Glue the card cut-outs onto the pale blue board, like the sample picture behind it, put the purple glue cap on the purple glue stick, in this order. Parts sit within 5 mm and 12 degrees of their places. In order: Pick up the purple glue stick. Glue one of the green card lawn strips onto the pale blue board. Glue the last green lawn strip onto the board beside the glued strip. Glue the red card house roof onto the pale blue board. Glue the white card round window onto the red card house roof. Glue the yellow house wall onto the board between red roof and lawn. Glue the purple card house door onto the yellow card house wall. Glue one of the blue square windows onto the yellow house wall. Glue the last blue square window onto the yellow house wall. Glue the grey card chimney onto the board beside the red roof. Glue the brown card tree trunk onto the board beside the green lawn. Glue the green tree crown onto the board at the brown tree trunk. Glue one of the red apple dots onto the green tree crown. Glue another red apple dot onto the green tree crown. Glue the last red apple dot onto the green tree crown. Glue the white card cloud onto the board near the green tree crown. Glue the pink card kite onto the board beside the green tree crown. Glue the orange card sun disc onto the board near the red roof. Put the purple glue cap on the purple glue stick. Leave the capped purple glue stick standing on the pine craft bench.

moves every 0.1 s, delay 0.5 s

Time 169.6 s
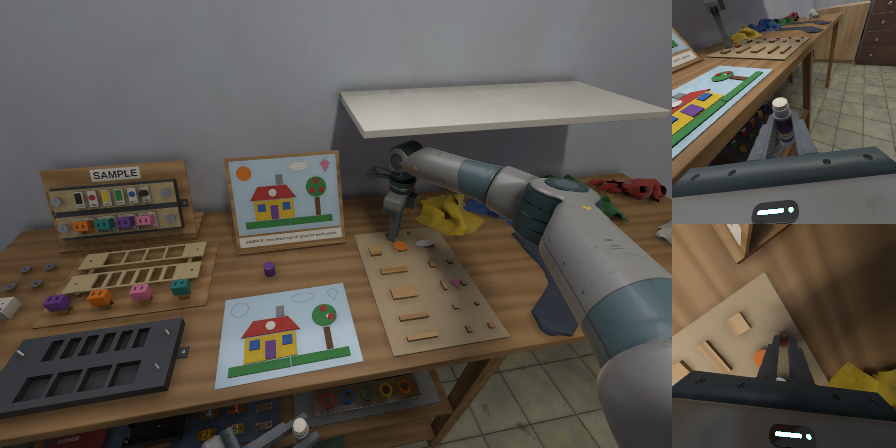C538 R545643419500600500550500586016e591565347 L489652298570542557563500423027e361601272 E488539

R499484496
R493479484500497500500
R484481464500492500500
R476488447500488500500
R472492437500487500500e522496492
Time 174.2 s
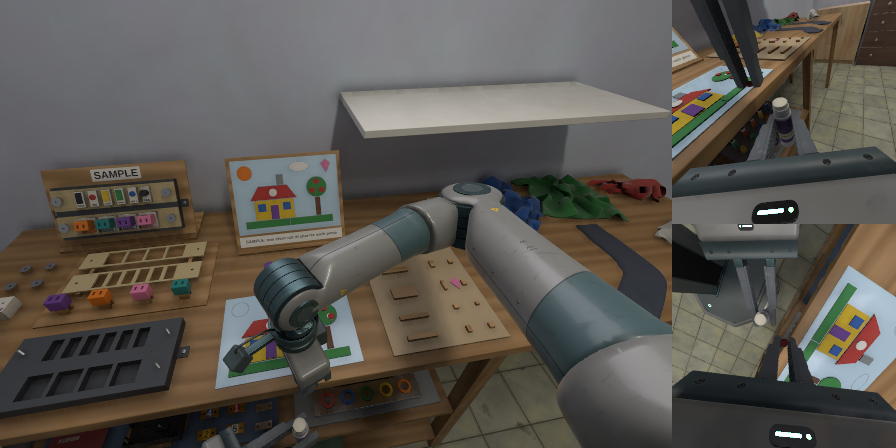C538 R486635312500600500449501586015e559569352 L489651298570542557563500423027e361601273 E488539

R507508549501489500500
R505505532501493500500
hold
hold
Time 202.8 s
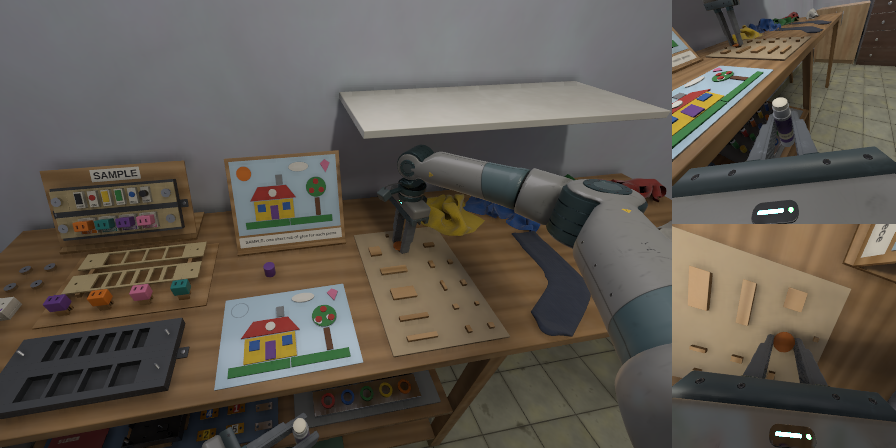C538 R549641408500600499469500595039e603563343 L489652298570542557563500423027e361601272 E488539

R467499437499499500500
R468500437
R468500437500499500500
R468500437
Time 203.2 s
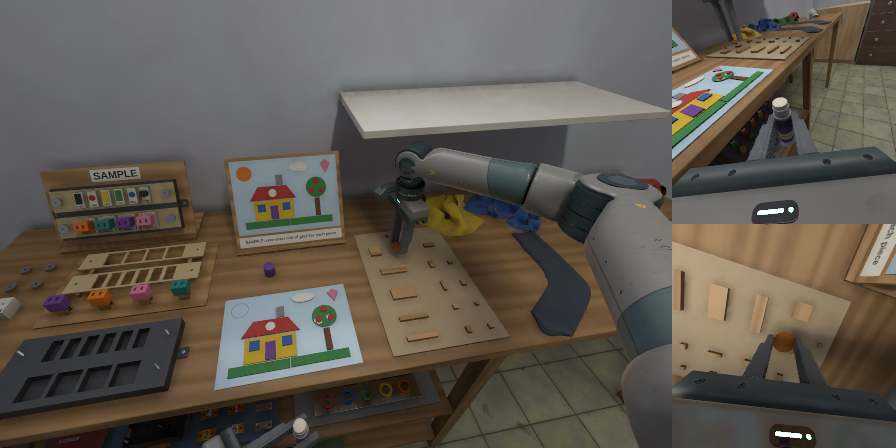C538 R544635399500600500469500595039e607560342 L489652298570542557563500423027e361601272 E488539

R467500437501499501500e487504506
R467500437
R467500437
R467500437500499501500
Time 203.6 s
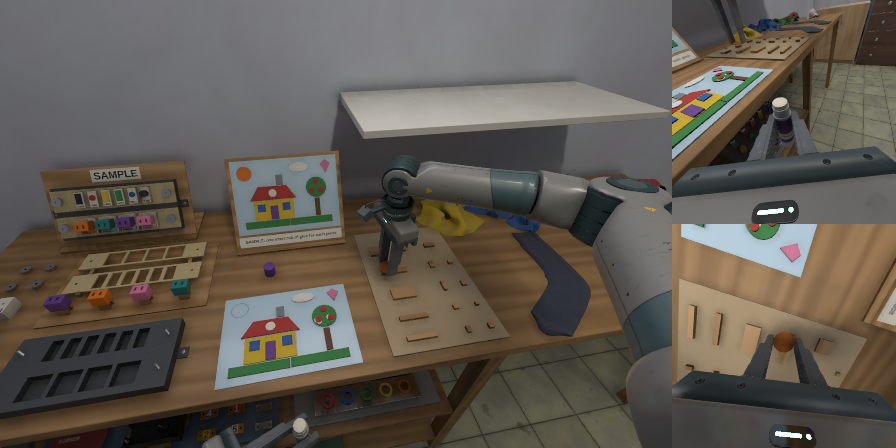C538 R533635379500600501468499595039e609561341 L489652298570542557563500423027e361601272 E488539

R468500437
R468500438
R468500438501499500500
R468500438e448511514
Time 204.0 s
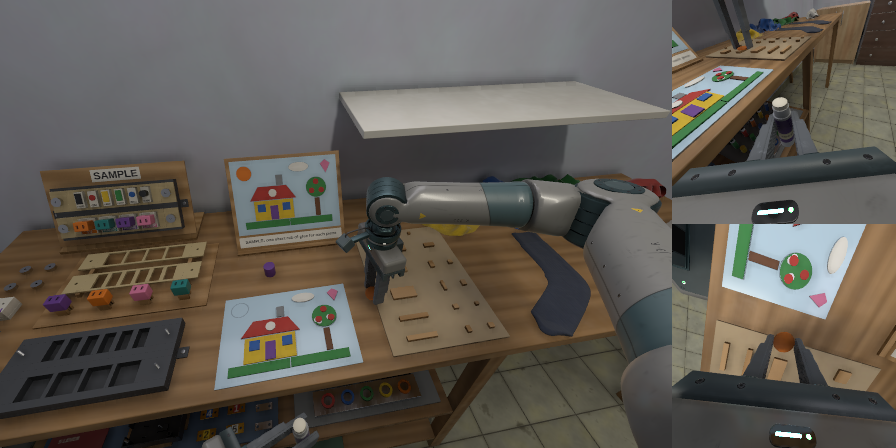C538 R522635358500600502467498594039e606562342 L489652298570542557563500423027e361601272 E488539

R468500438501499501500e444511512
R468500438
R468500438500499501500
R468500439
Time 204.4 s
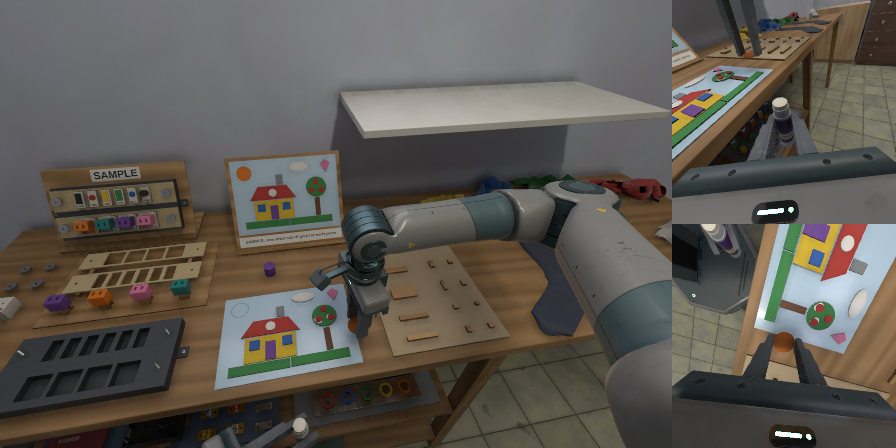C538 R511635337499600503467497594039e596565346 L489652298570542557563500423027e361601273 E488539

R469500439501499501500
R474503449
R482508464
R491510480
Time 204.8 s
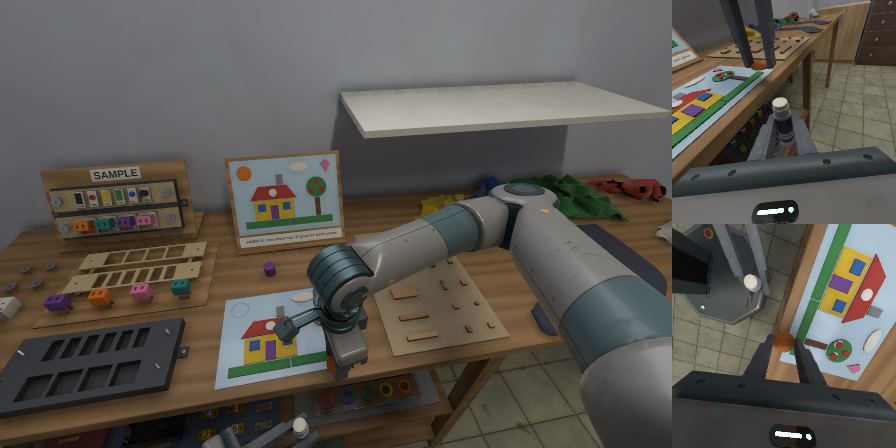C538 R500635317498600504466495594039e577569351 L489652298570542557563500423027e361601273 E488539

hold
hold
hold
hold
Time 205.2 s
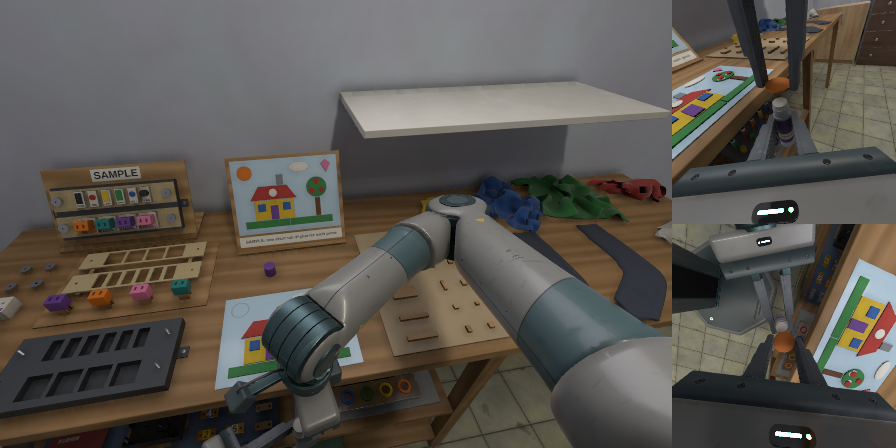C538 R489636297498600506465494593039e552575351 L489652298570542557563500423027e362601273 E488539

R499500503499500500500
R498499507498500499500
R496499512497500499500
R496499513497500499500
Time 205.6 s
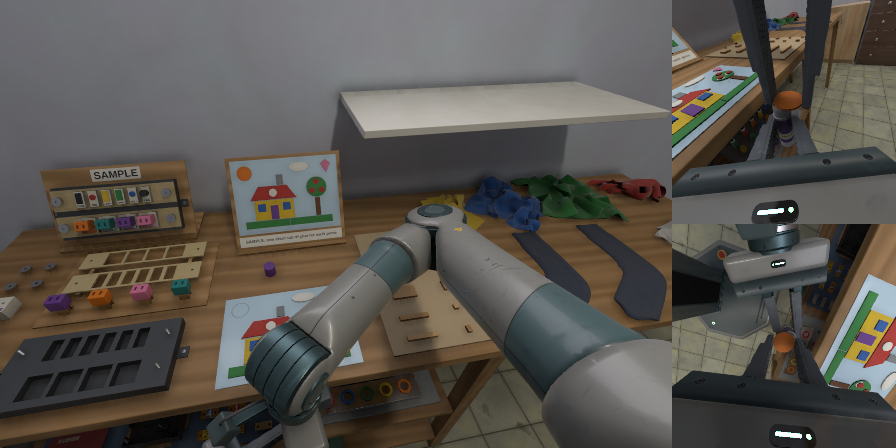C538 R487638292498600506465494593039e546579349 L489652298570542557563500423027e361601273 E488539

R496499513497500499500
R496498513
R494494515498500499500
R490490518499500500500
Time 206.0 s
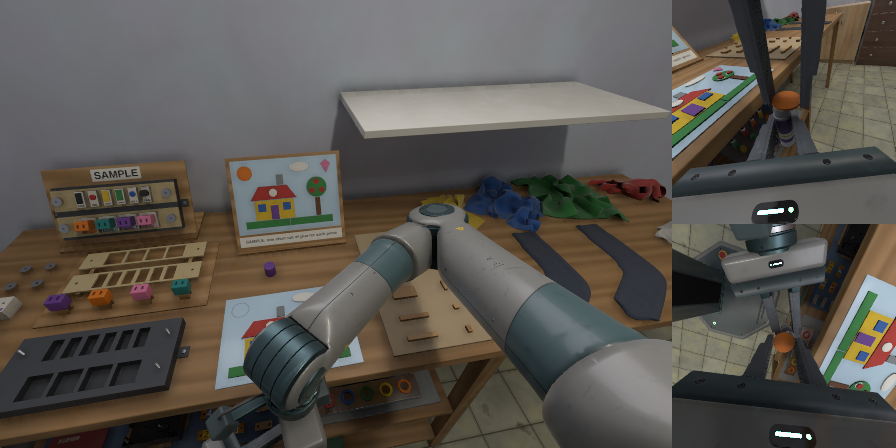C538 R486638294498600504465495594039e547578349 L489652298570542557563500423027e361601273 E488539

R480490530
R471494541500499500500
R464498550
R462501554
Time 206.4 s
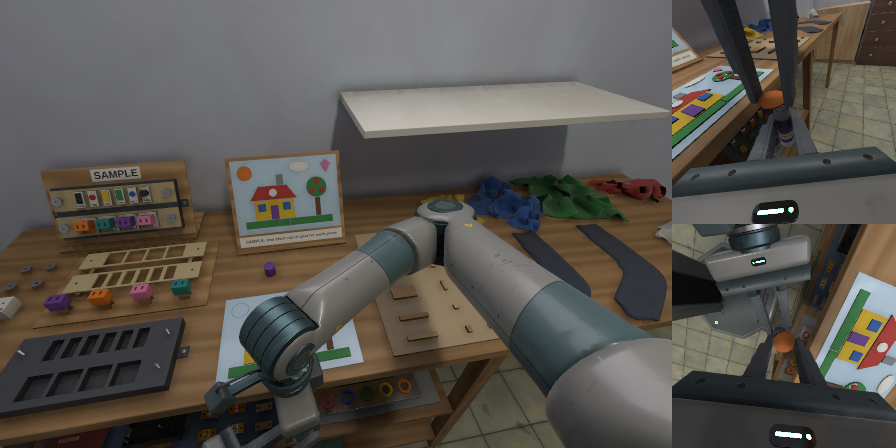C538 R484638298500600501465499594039e550577350 L489651298570542557563500423027e361601273 E488539

R461503555
R461504555501499501500
R461505555
R461506554
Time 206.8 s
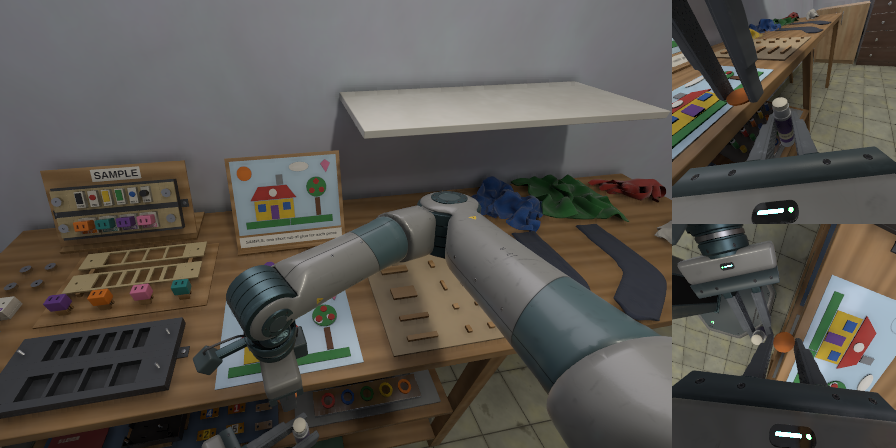C538 R477635309501600499464501593039e550573351 L489652298570542558563500423027e361601273 E488539

R461506554
R462506554501499501500
R464506551
R469505545
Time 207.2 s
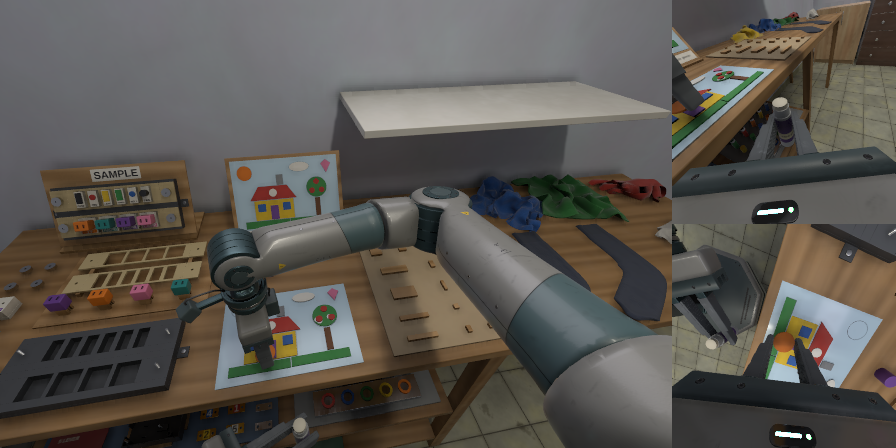C538 R464636328501600499464501593039e546571351 L489652298570542558563500423027e361601273 E488539

R479503529
R490501515
hold
R501499500501500501500
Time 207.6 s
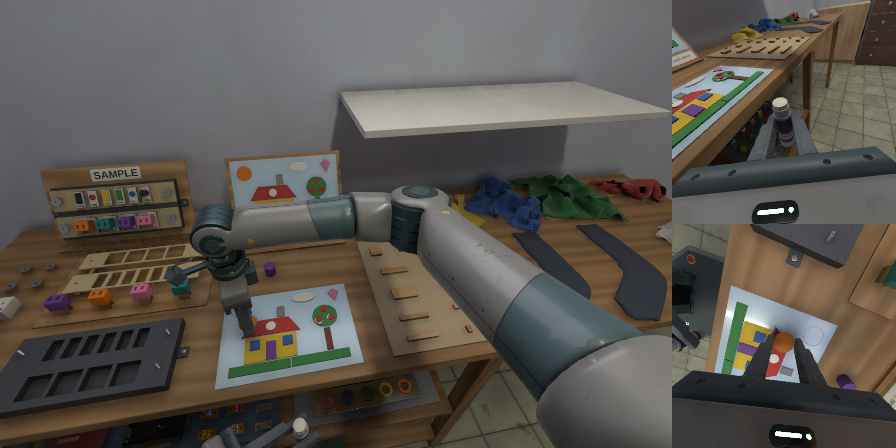C538 R451639346501600498463502593039e536569350 L489652298570542558563500423027e362601272 E488539

R501499499
hold
R501502499 L507496502
R501506499 L518489506
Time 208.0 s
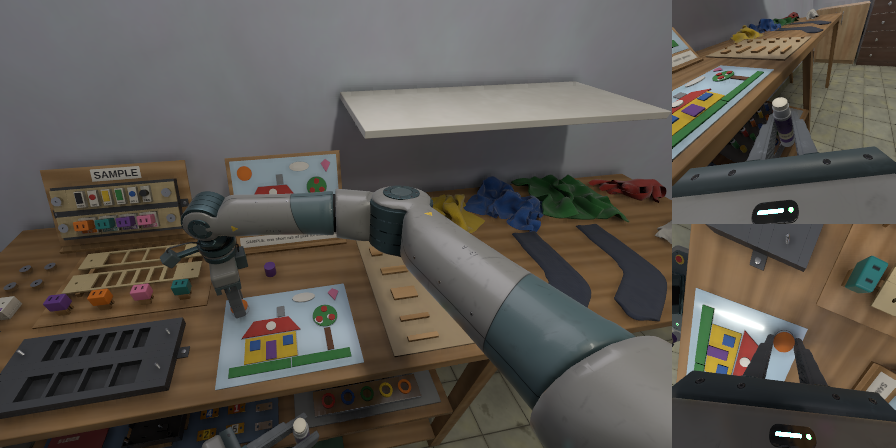C538 R444640356501600499463501593039e528568348 L489652298570542557563500423027e362601272 E488539

R501508499 L532482511
R501508500 L541477515500500501500
R501505500 L546474518
L548473518e551501551
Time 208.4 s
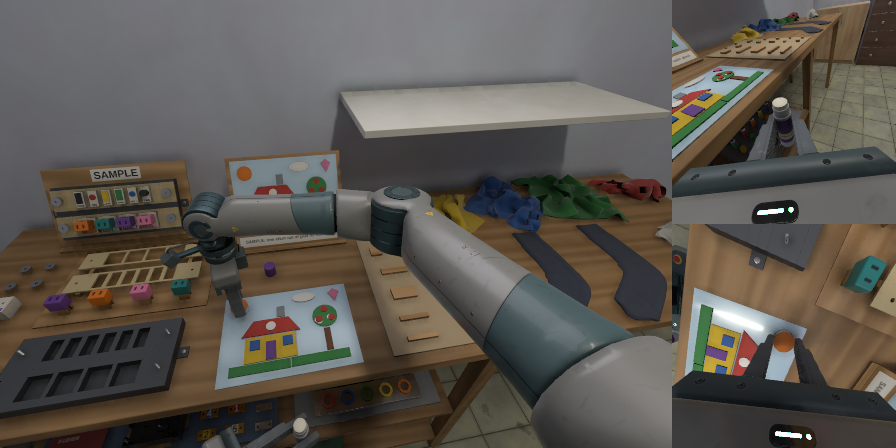C538 R444640356500600500463500593039e529569348 L489652298570542557563500423027e362601273 E488539

L549472516e554500549
R501500499 L549471513e556498545
R501500499500500500510 L549470511e557497541
R501500499500500500506 L548469511e557494537
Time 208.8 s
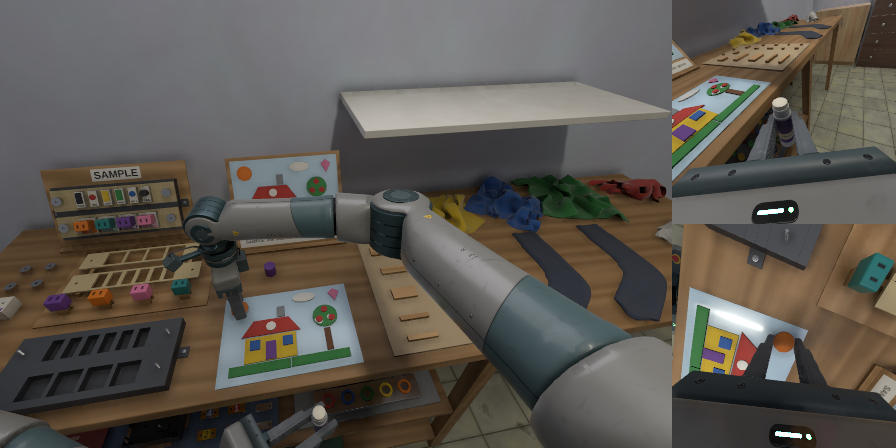C538 R444643356500600500463500593039e528570348 L499646302570542557563500423027e370603281 E488539

R501494499 L545472520500498500500e553490534
R502485500 L541479536500495500500e546486529
R503477505500496500500 L533484552500492500500e536481525
R506476512500489500500 L524486561501490499500
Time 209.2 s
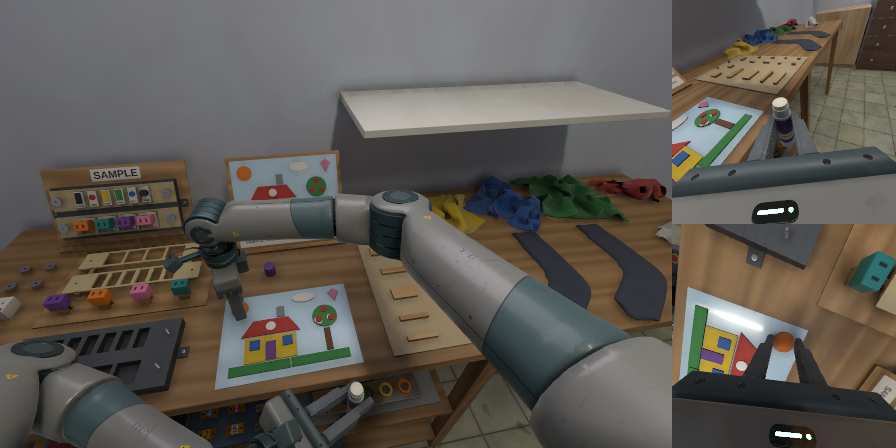C538 R443643356500600500463500593043e528570347 L515637307570543557563500423027e388604298 E488539

R509479518500483500500 L504483558501489499500
R511482521500480500500 L478479548500488500500
R511483524500478500505 L454476535500489500500
R512485526500478500500 L439476523500489500500
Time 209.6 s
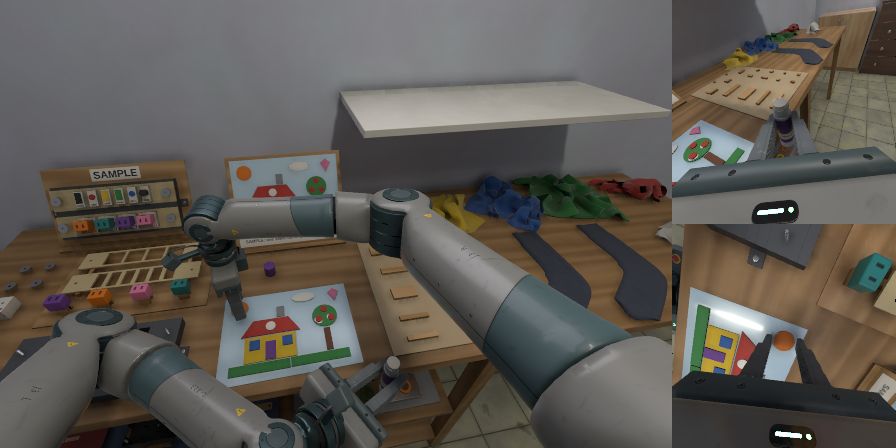C538 R444641356500600500463500593045e528569348 L530628316568543560566500425027e407601310 E488539

R513488527500478500500 L433477516501490500500
R513491527500478500500 L432480514501490500500
R513495525500478500500 L431483514501490500500
R512497524500478500500 L431487515500491500500
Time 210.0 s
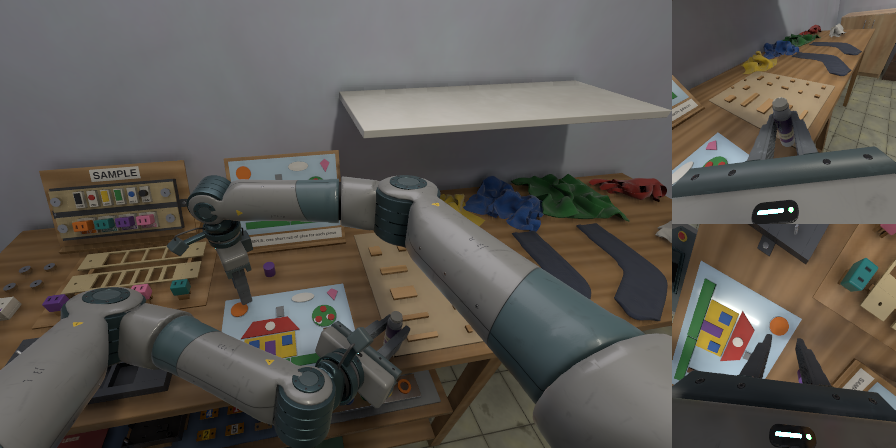C538 R446634362500600500446500584045e530564349 L530623334560543568575500434027e411594315 E488539

R511499523501478500500 L430490516500491500500
R511500522501478500500 L430493517500491500500
R511502522501478500500 L430496516500490500500
R512502523500478500500 L430498514500490500500
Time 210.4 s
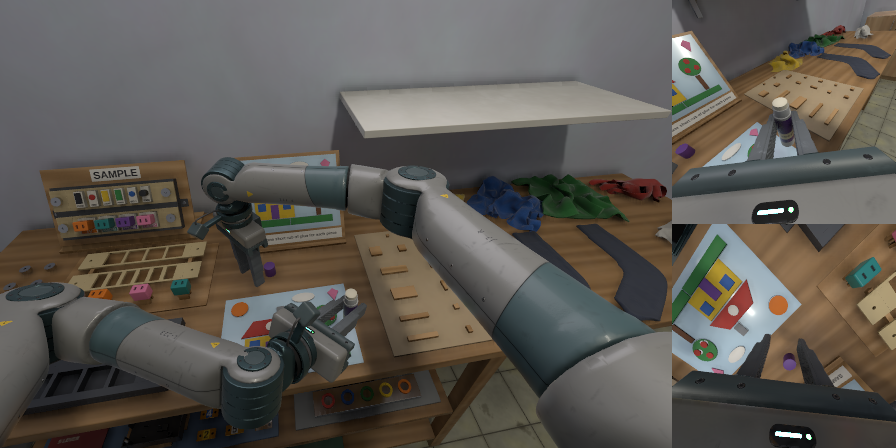C538 R451630372500600499426500567050e533561350 L508615341552542574582500443027e394587311 E488539

R510502520500482500500 L429499512500490501500
L429499510500491501500
R503500504 L429499510500491501500
L429499511500491500500e463478447
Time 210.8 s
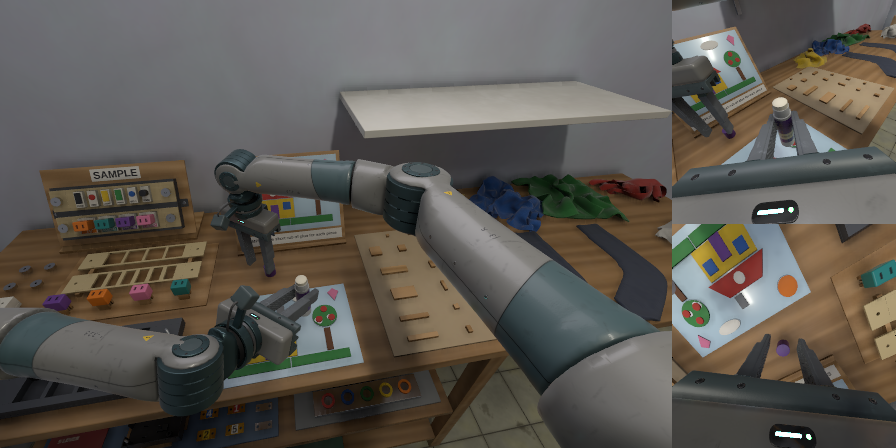C538 R454631380500600500411500545050e534559351 L484613347544542579588500452027e373580300 E488539

L434499511501491500500
L443499511501492500500
L460499507500494501500
L478499504
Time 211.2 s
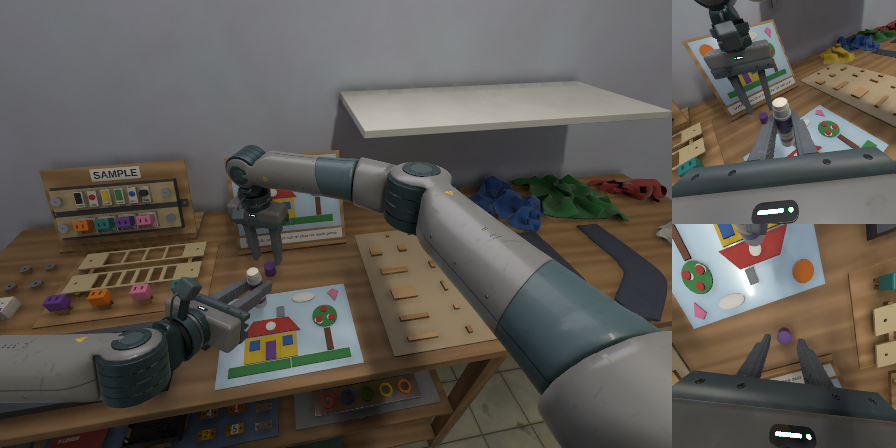C538 R457632386500600499404500528050e535559351 L460612352534543584592500462027e356574283 E488539

hold
hold
hold
hold
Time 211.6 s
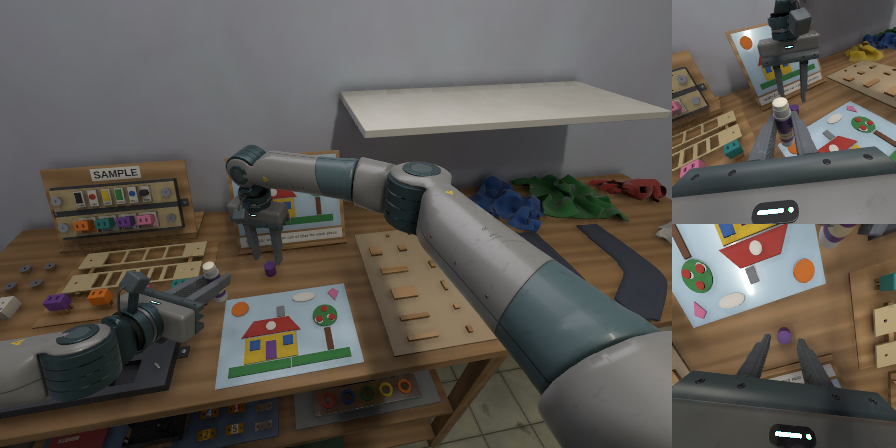C538 R457631386500600500404500528050e535559351 L438612356526542587596500471027e345567266 E488539

L501498499
R502499499
hold
hold
R502499499
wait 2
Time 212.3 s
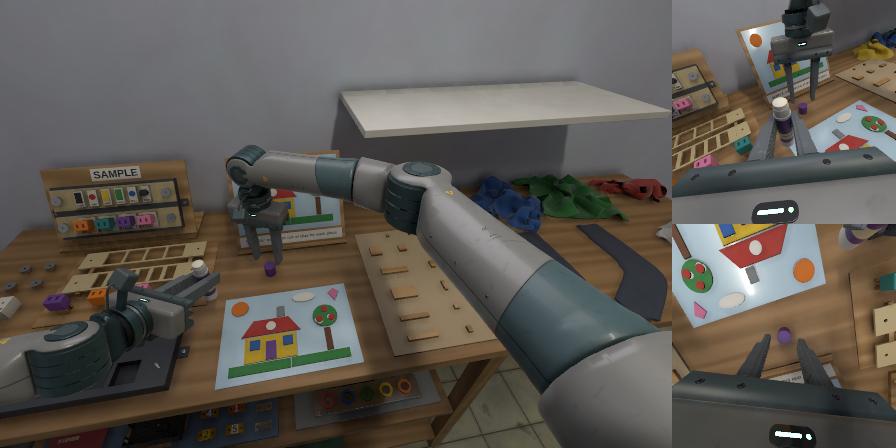C538 R457631386500600500404500528050e535559351 L434612357524543587596500473027e343566263 E488539

R501508498500500500494
R500518497
R500526497
R500526498
R501520499
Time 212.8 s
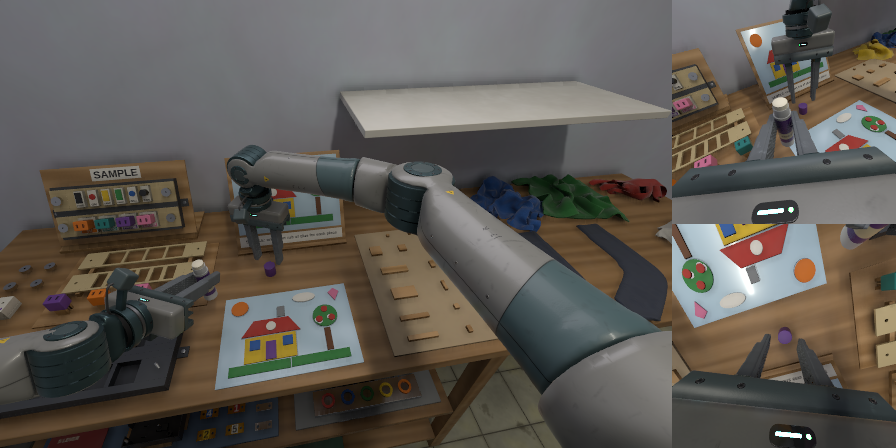C538 R458631386500600500404500528050e535559351 L434612357524543587596500473027e343565262 E488539

R502512499
hold
hold
hold
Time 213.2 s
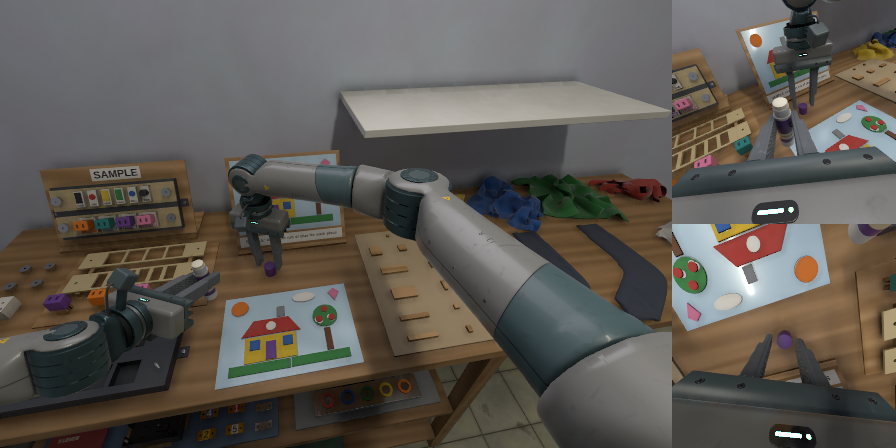C538 R457638385500600499404501528044e535562351 L434612357524543587596500473027e343565262 E488539

R501499499500500500460
R501499499500500500460
R501499499500500500467
hold
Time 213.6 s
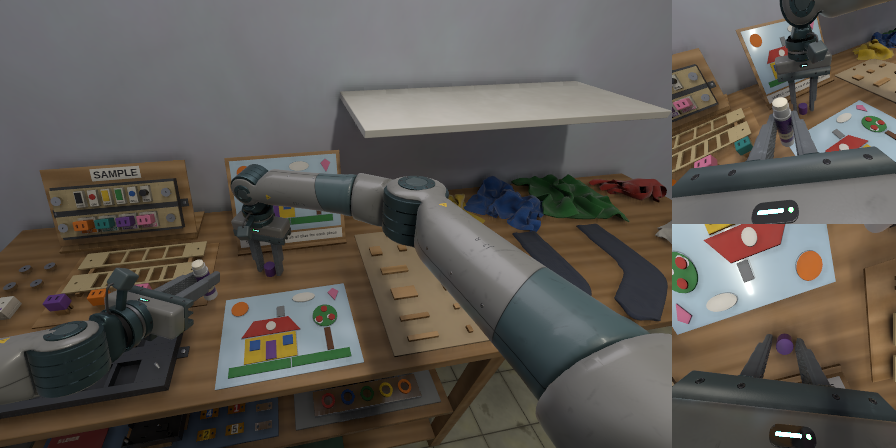C538 R457642385500600499404501528044e534565350 L434612357524543587596500473027e343565262 E488539

R501497499
R501486499
R501472499 L503499501
R501455499 L512499508
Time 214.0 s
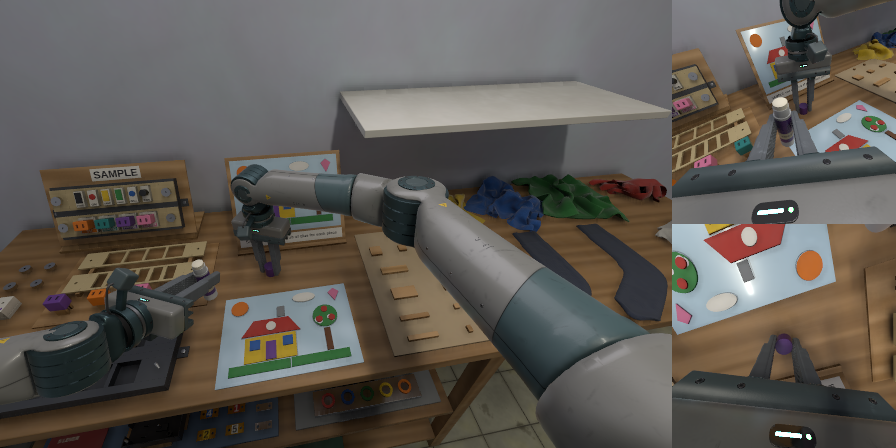C538 R458642385501600499404501528028e534565350 L434612357524543587596500473027e343565262 E488539

R501443500 L524499518
R501437505 L538499530
R502439512 L548499539
R502454526 L553498543
R501470536 L555498545e546505563
R501486530 L555498544e547503558
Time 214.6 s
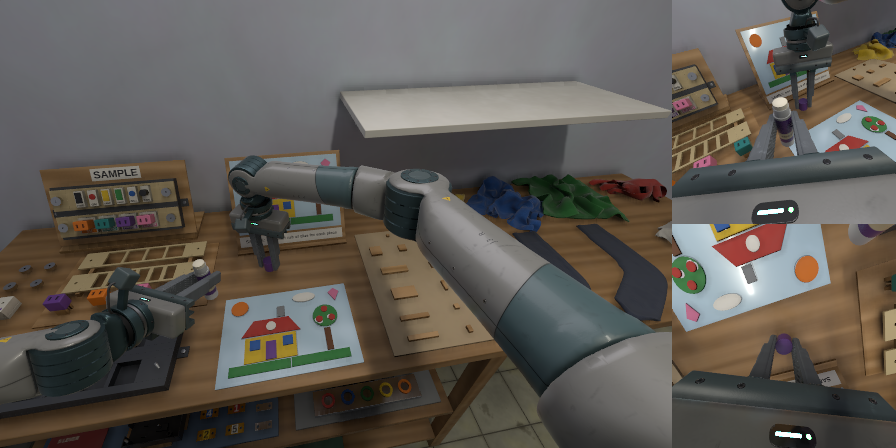C538 R458635385500600500404501528028e535561351 L435612357524543587596500473027e344566264 E488539

L555499544e549504553
R501498504 L554501544e551505548
R502499500 L552505542e551508542
L541517534e542513530
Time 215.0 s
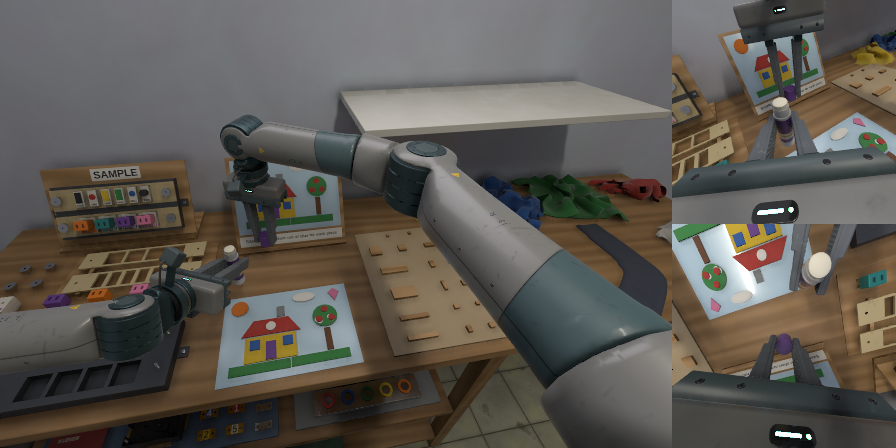C538 R457615389500600499404500528028e534550351 L449612369524543587596501473027e354569282 E488539

L528531524
L514542514
R502499498 L506545507
R513499495 L502537502
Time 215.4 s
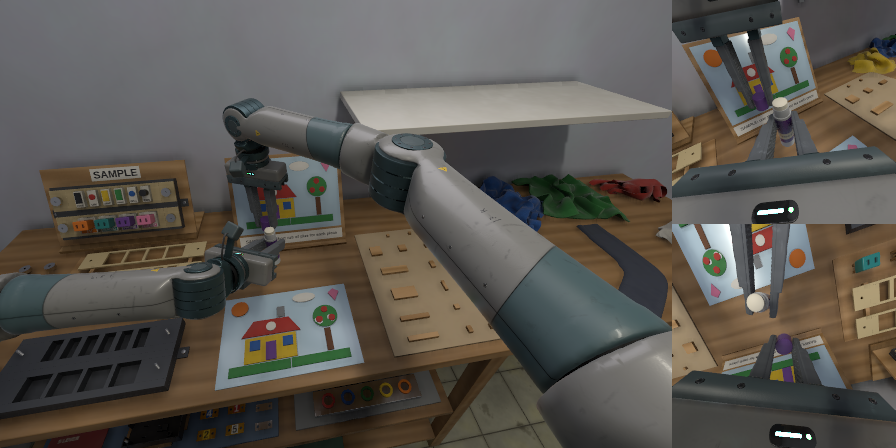C538 R457612397501600499404501528028e528547349 L467613384524543587596500473027e371571301 E488539

R526499492 L501525500
R540499488500500501500 L501513499
R547499486
R545499486 L501501499500500500500
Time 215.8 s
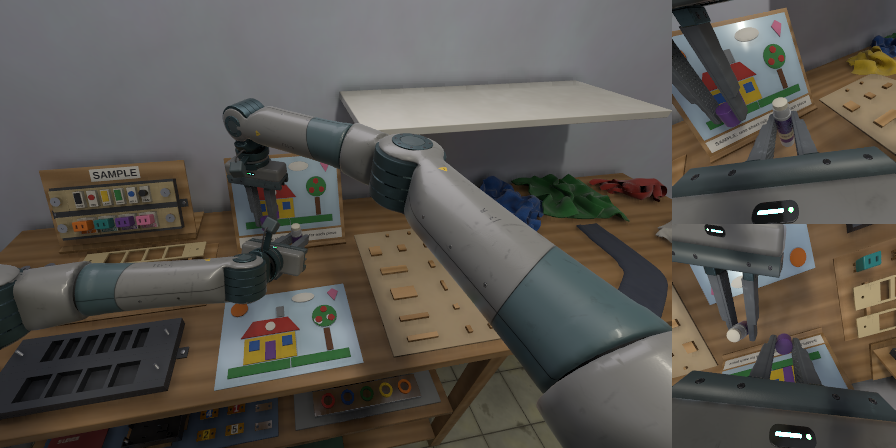C538 R457612397500600499404501528028e528547349 L478621394524543587596501473027e383576309 E488539

R538499488
R524499492
hold
hold
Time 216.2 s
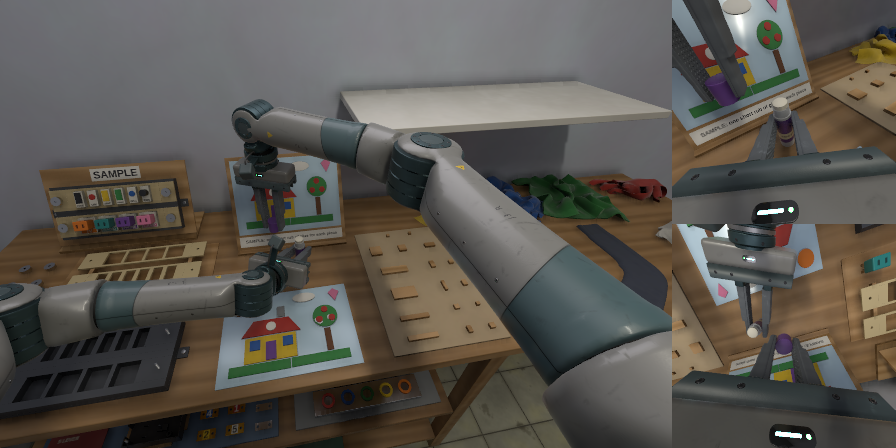C538 R464612395500600500404500528028e538547352 L479632395524543587596500473027e386583307 E488539

hold
hold
hold
hold
